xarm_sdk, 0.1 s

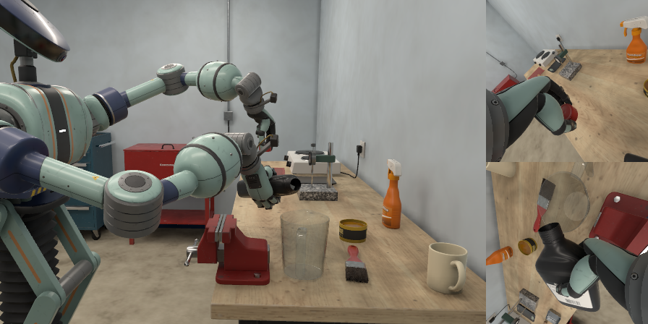R 638 127 200, 35 92 -16, 12 -21 -97, 50, tips 16 19 124, 20 84 126, 4 84 125, -13 84 122. L 618 349 274, 0 1 -100, -41 -91 -1, 31, tips 15 -23 124, 23 -67 125, 6 -69 125, -10 -43 55. Camera 594 -943 439, -4 99 -16, 100 4 0
right.set_servo_cartesian([637.7, 127.3, 199.8, -99.4, -10.9, -18.8])
right.set_gripper_position(439)
right.move_thumb(16.5, 19.1, 124.3)
right.move_index(20.3, 83.8, 126.0)
right.move_middle(3.8, 83.5, 125.3)
right.move_ring(-12.9, 83.6, 121.9)
left.set_servo_cartesian([618.1, 349.1, 274.3, -179.7, 0.1, -23.9])
left.set_gripper_position(271)
left.move_thumb(14.6, -22.6, 124.2)
left.move_index(23.0, -67.1, 125.4)
left.move_middle(6.3, -69.4, 125.1)
left.move_ring(-10.0, -43.5, 55.5)

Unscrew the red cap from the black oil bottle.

right.set_servo_cartesian([638.9, 122.9, 204.5, -94.1, -5.0, -19.2])
right.set_gripper_position(306)
right.move_thumb(19.4, 59.1, 109.3)
right.move_index(20.3, 63.8, 123.0)
right.move_middle(4.6, 64.0, 121.3)
right.move_ring(-11.9, 77.6, 120.9)
left.set_servo_cartesian([617.4, 349.1, 274.8, -179.6, 0.1, -23.9])
left.set_gripper_position(137)
left.move_thumb(19.2, -61.5, 108.3)
left.move_index(20.6, -46.6, 118.0)
left.move_middle(5.4, -50.8, 117.6)
left.move_ring(-9.9, -42.9, 55.6)
